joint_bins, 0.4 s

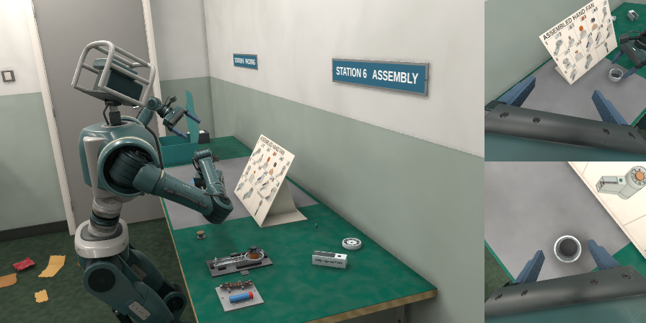R joints 54 2 -71 103 -133 91 24, 364 135 81, 17 35 -92, 89 -46 -1, 84. L joints -17 58 65 123 101 -90 135, 350 421 315, 71 -40 -58, -68 -61 -41, 110. Torso joints 373. Base. Camera 45 -1487 694, 26 93 -28, 95 -29 -7

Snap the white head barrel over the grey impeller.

120 131 119 121 119 115 124 167 128 128 128 128 128 128 128 255 128 128 128 128
